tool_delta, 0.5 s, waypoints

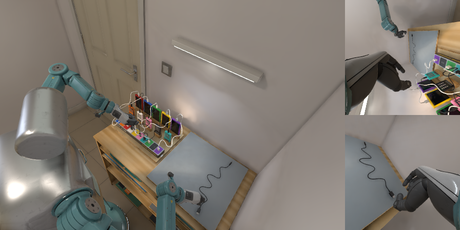R 185 927 318, 19 98 6, 97 -18 -14, 16, tips 17 25 106, 17 69 108, 6 43 74. L -140 740 673, 62 62 49, -63 1 78, 17, tips 15 -25 124, 15 -69 125, 6 -44 74. Base. Camera 1843, 6 71 70, 100 -9 0

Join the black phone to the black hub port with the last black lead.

R486522512509503541499t500500500i500500500m500500500 L497512503498500499499t500500500i500500500m500500500 B500500500
